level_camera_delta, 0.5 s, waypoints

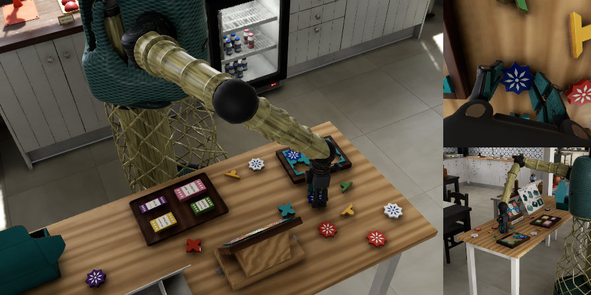R 272 1330 1080, 0 100 0, 8 0 -100, 63. Base. Camera 2134, -4 70 71, 100 6 0

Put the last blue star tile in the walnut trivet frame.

R528447554500506500489 B500500500
